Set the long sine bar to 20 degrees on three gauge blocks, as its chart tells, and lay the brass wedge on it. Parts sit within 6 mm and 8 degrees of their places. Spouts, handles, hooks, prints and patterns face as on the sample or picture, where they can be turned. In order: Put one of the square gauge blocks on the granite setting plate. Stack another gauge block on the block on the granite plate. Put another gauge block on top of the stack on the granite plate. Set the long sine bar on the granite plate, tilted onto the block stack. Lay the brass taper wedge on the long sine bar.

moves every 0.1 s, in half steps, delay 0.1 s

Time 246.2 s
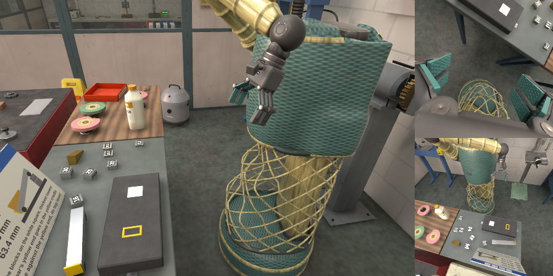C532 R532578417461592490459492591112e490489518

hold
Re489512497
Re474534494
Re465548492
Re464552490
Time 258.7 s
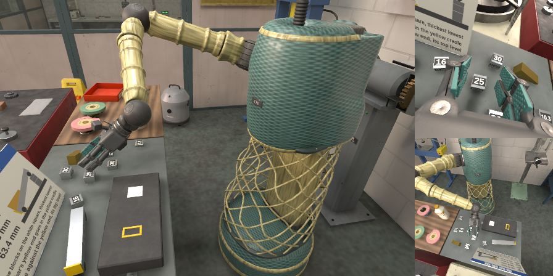C532 R407625422426564479473501596056e430533539

hold
hold
R500500500
R498502501
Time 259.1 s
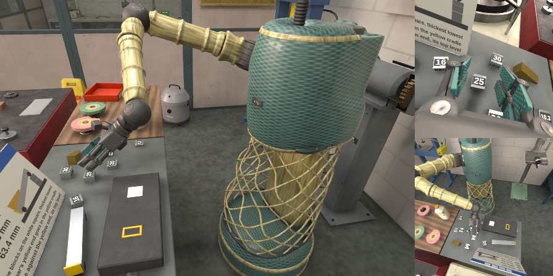C532 R407625422426564479474501596056e430533539

hold
hold
hold
R493520495500498500500
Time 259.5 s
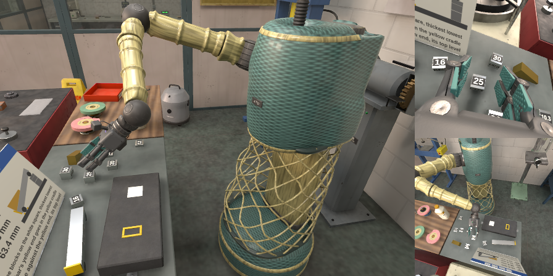C532 R406625423426564479474501596056e430533539

R484542493500496500500
R483552494502494499500
R488546495
R495532496
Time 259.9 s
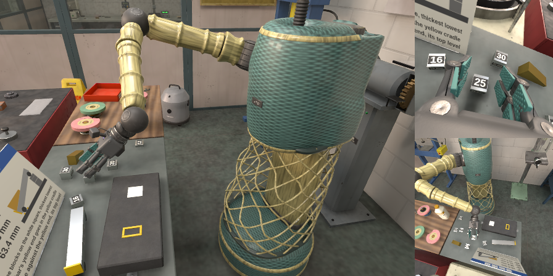C532 R403633421427565478471500596056e429537538

R502524499
hold
R500502500
hold
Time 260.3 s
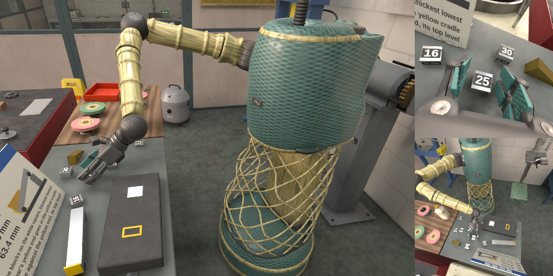C532 R403638421427565478471500596056e428541537

R502500499500500500460
R502500499500500500460
R500500500500500500460
R500498500500500500460
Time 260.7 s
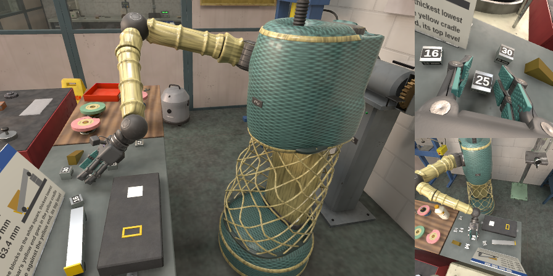C532 R403638421427565478471500596043e428541537

R500498500500500500490
R502498499500500500490
R502498499500500500490
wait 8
R502472499
R507442496
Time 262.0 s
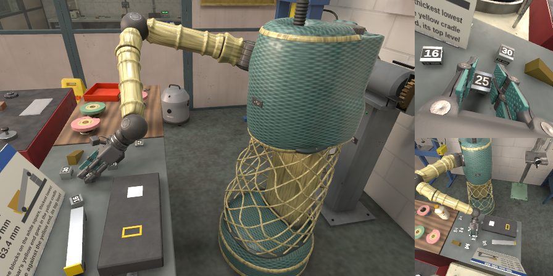C532 R403638421427565478471500596034e428541536

R524418489
R541414479500502500500
R561426465500504500500
R580448454500506500500
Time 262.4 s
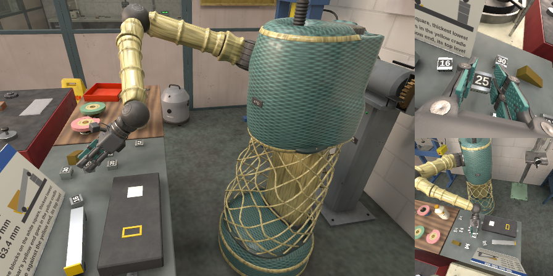C532 R407623419427565478471501596034e431532537

R590470448501508502500
R594484446501508502500
R596496447500506500500
R595502448499506498500
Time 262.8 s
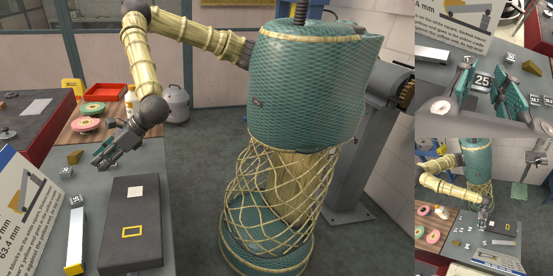C532 R423616410426565481475500597034e435526522

R589506451500506500500
R579512457500506500500
R556522470
R530528485
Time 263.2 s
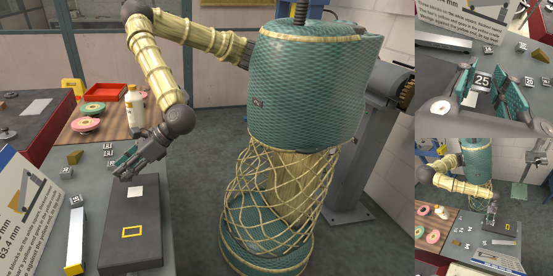C532 R445617399425565485481500598034e440527504

R510518494500500500500
hold
hold
hold
